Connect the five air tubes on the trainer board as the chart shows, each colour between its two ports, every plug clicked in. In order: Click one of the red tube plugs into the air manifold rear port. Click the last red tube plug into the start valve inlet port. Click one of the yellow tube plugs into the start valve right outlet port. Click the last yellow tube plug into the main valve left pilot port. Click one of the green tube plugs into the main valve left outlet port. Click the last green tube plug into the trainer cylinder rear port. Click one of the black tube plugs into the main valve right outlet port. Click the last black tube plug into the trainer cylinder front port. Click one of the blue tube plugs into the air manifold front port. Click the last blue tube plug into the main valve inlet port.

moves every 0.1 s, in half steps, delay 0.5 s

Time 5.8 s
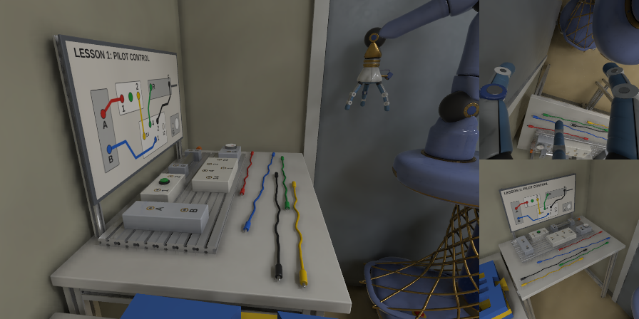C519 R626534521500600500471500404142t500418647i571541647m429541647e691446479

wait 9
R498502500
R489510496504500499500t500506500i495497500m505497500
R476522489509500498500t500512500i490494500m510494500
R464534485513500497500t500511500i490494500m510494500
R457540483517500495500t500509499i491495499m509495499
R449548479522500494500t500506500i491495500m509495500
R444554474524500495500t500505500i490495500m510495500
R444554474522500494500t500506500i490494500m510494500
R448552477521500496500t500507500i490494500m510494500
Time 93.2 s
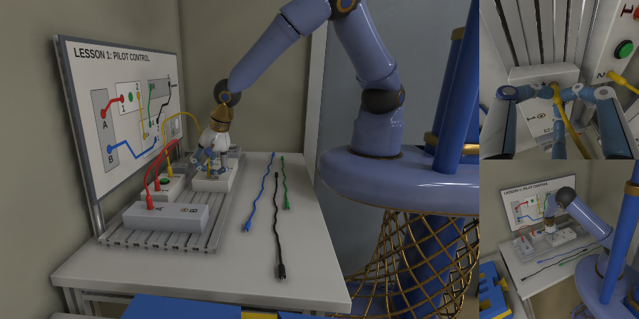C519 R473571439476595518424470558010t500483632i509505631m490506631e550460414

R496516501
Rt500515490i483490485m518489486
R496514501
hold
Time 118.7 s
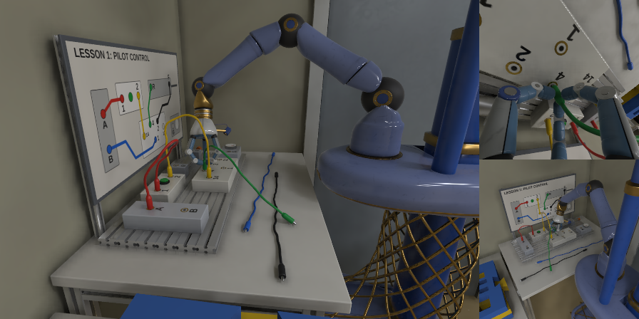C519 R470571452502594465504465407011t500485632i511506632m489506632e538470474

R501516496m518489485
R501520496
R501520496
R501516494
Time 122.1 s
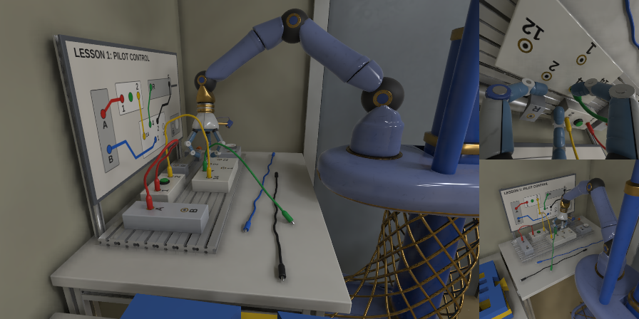C519 R470568465497597476490476403041t500472633i525514632m475515632e543464473

R595486444506562493500
R595488434506560491500
R591490425504560491500
R586494418504562491500
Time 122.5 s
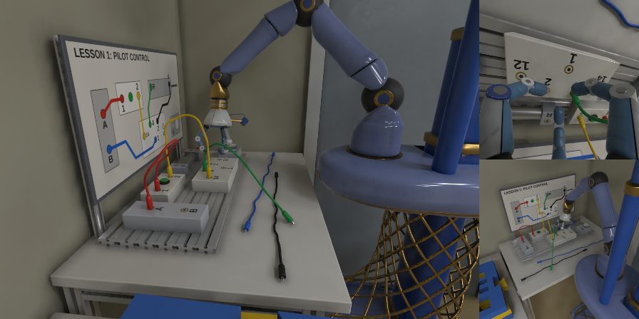C519 R482564463490598484452481414041t500472633i525514632m475514632e554450463

R581496412504562491500
R572500407502562490500
R563504403500562490500
R551510400498562489500
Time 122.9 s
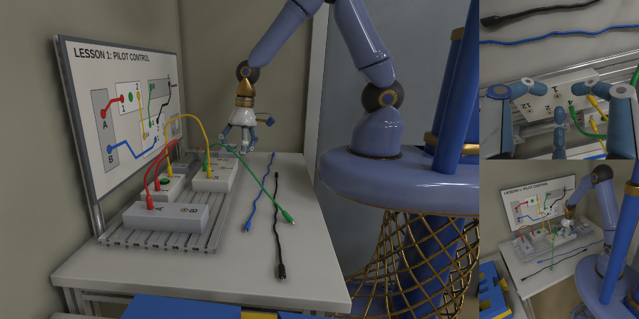C519 R500562452489599492421486440041t500472633i525514632m476515632e565442453

R538514402498562489500
R527520406498560489500
R516528411498556491500
R507534424495552493500
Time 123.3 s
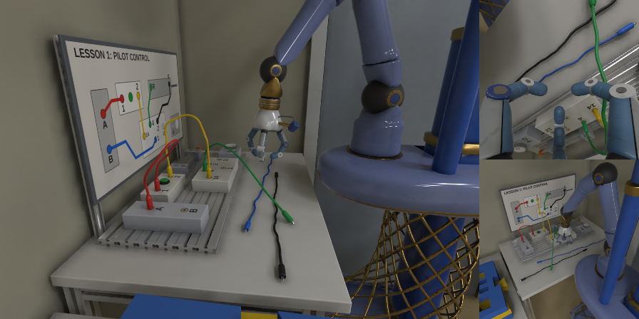C519 R519561432493600500401493487041t500472633i525514632m476515632e577437440

R500538439495546495500
R495544454495534497500
R492548468496522497500
R493546482
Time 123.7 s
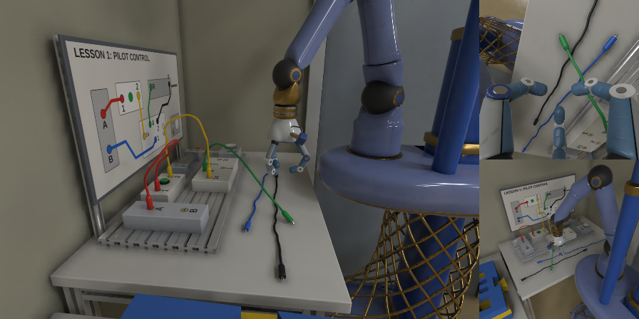C519 R527564413499600501404499527041t500472633i525514632m476515632e576439433

R497538493
R498522498498500502500
hold
hold
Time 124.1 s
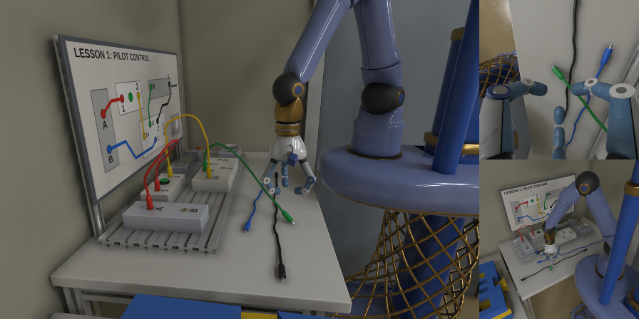C519 R528574399503600498419504559041t500472633i525514632m476515632e566446421

hold
R504508503493510493500t500505500i496498500m504497500
R509518506489520485500
R509526508487520483500i496498500
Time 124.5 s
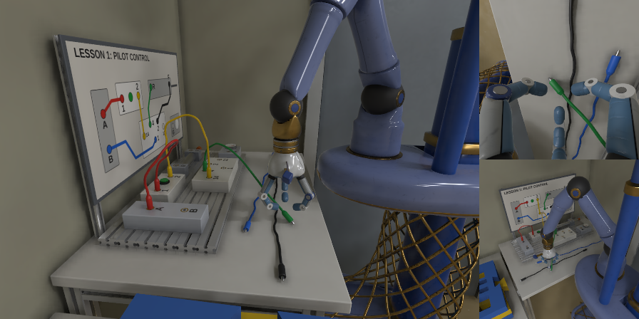C519 R527581397504600497421505561041t500472633i525514632m476515632e563449419

R509530506486516487500t500500499i498499499m502499499
R505530503491510492500t500505497i492495496m508495496
R502524502t500499500i498499500m502499500
R500514500t500504498i493496497m507496497
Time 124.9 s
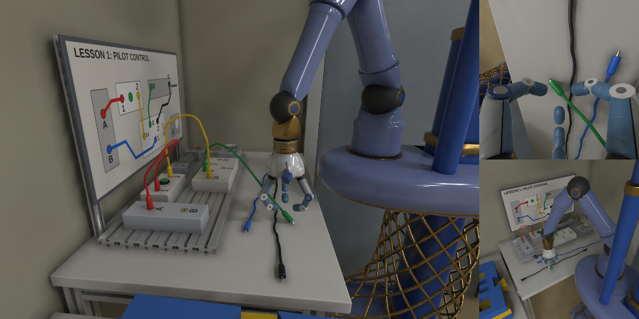C519 R528582397507600494424509565037t500474633i524513632m477513632e559450422

Rt500498502i503502503m497502503
Ri503502502m496502502
hold
hold
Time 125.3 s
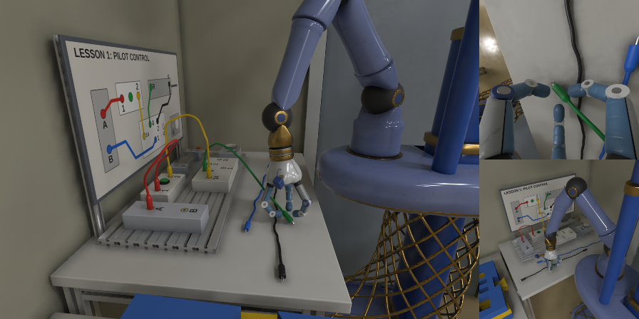C519 R529587398514598486432520571029t500477631i520511631m481511631e553453425

Rm499501500
hold
hold
R500496498503498505500t500506500i496498500m504498500
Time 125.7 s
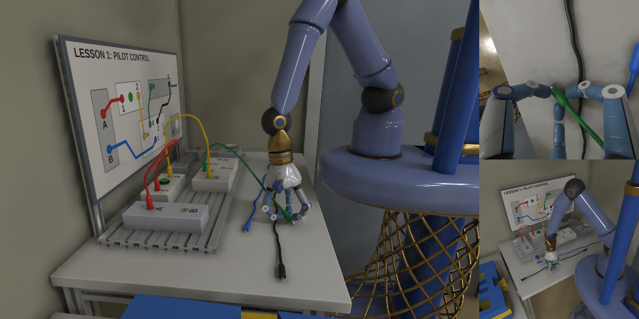C519 R529589398514598486432520571028t500477632i519511632m481511632e552454425

R499494496507494507500
Ri496498500m504498500
R500498498504498503500t500504500i496498500m504497500
R500500500t500503500i496498500m504497500
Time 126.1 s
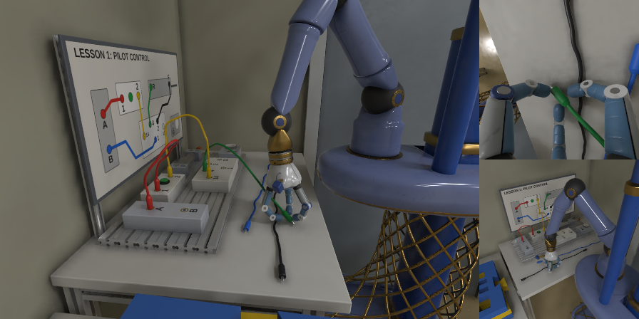C519 R529589398514598486432520571030t500477633i520511632m480512632e552454425

Rt500504500i496498500m504497500
Rt500499500i496497500m505498500
Rt500501499i498499498m503499498
Rt500502497i496498496m504498496
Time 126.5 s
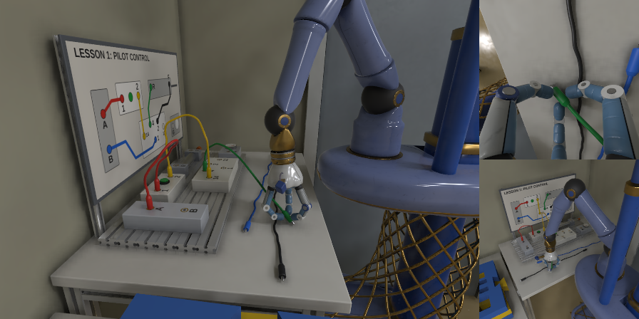C519 R529588398511599489430516569021t500482633i516509632m483510632e554453422

Rt500503498i495498496m505498496
Rt500504498i493497496m506497496
R500498500m507497496
R500490500t500503499i492497495m508497495
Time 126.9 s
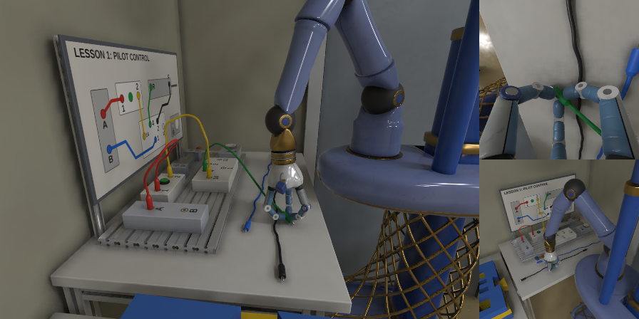C519 R529588398510599490429515569014t500485633i513507633m487507633e554453422

R500482502t500503499i491496495m509497494
R500472502t500503499i490496494m510497494
R502464502i489496493m511496493
R502460502t500503499m512496492
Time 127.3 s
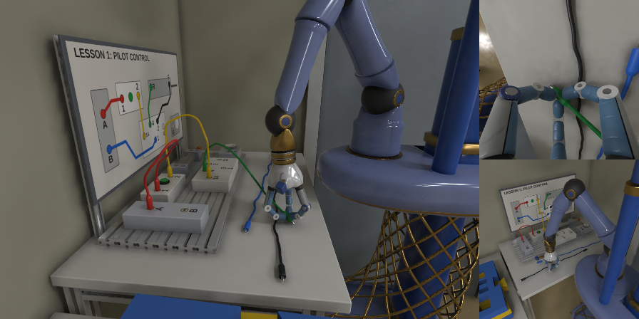C519 R529588398510599490429515569012t500487630i513506632m487506632e554453422

R502464502i488496492m513496492
R500478500m513496491
Ri487497491
hold
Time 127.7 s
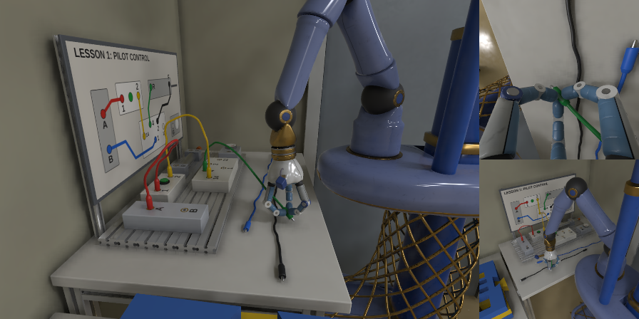C519 R529584398510599490429514569010t500489630i513505632m487506632e559450423

hold
R495490525500498502500t500502500
R488480551503494505500
R482472570505490507500i486498491
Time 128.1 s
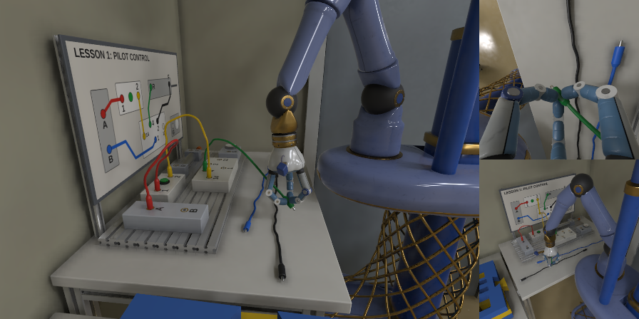C519 R529578398510599490429514569010t500490630i513505632m487506632e562447425

R477472581504488509500m513496491
R475474593506486509500
R472474598510484510500m513497491
R467476599512482511500t500501500
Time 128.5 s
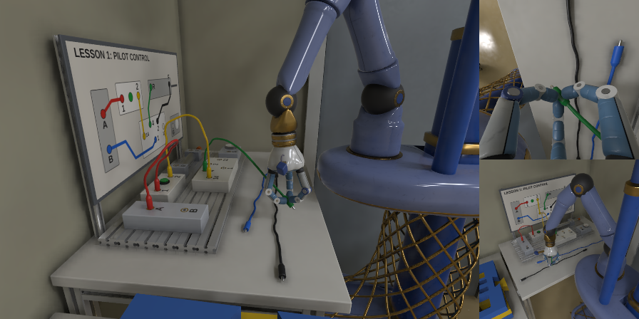C519 R528576402509599490428514569010t500490630i513505632m487506632e564445427

R464478599514482511500i486498491
R459482600516480511500
R456482597516474513500
R454482595515466517500
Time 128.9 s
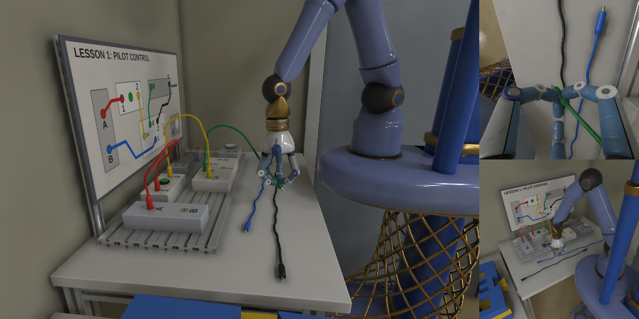C519 R524571417504600493423507563010t500490630i513506632m487506633e567442434

R453484590514460519500
R452486584512458519500
R450488576509456518500i485499490m514497490
R449490569506456520500t500500501
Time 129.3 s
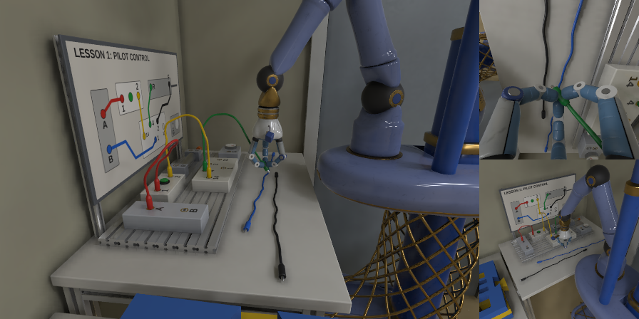C519 R515566442495600504413494549010t500490631i513506632m487506633e569440441

R450490563502456521500
R447490559500456520500
R444490556496456520500
R439492549494456521500
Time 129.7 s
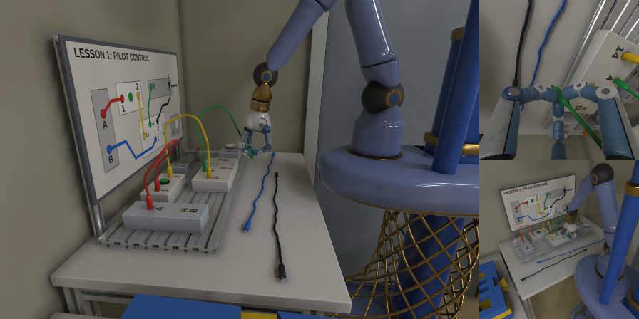C519 R504563460480598508405479521010t500490631i513506632m487506633e569440449

R432492543489456522500
R423494535485456522500
R417494526483456521500
R414496513484456519500
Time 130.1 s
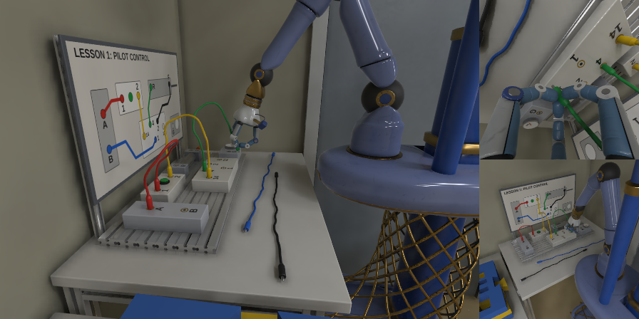C519 R493561474465594500407465490010t500490631i512506632m487506633e568442465

R410500500483456515500
R411506484486454509500
R418510471491454506500t500500501
R428514463495452505500m515498490
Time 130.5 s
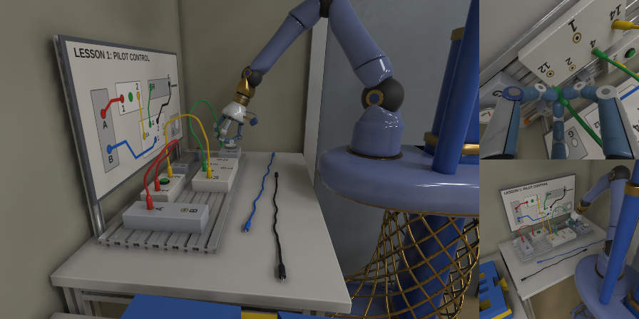C519 R478559482455587480420451465010t500489631i512506632m487506633e567454489

R439518459500452502500
R452522457504454501500
R463522460506458501500
R476520469504464501500i486498491
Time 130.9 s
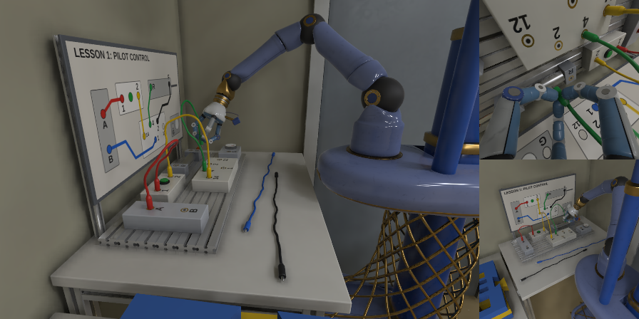C519 R459559481459580456440440447010t500489631i512506632m487506633e554473501

R485520474504472499500
R491512484502484498500
hold
hold
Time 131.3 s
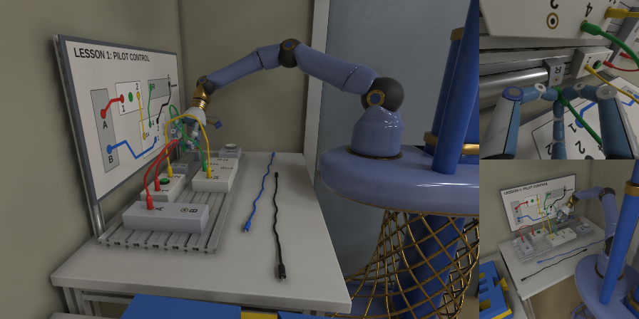C519 R448563472476580445463440429010t500489632i512506632m487506633e538491495

hold
R500500500
R500502500500500502500
R499510504494502507500
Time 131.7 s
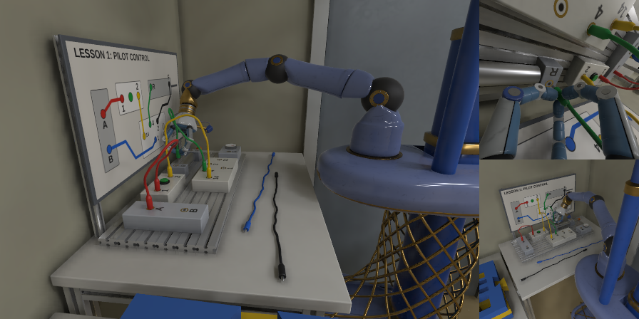C519 R445566467487581443476442423010t500489632i512506632m487507633e532499489

R499518506490506510500
R499514506
R500506502
hold
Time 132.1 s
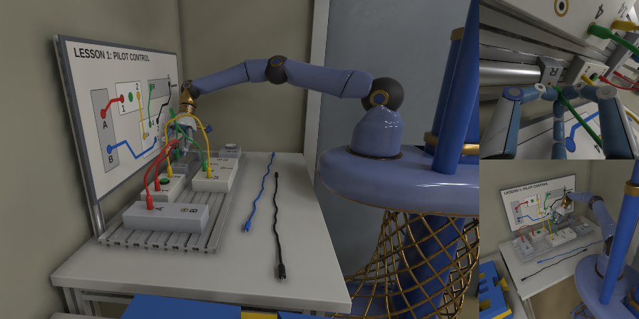C519 R445566467486581443476442423010t500489632i512506632m487507633e532499489

hold
hold
R496502497
R495506495
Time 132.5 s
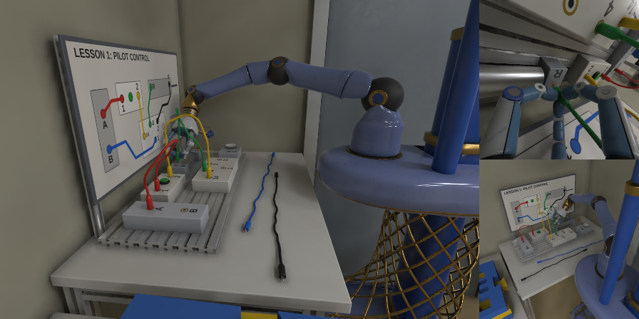C519 R444569468481578440477437426010t500489632i513506632m487507633e534499493

R493506494
R493504496
R495506497
R498506498
R500504500t500504495i489495492m511494492
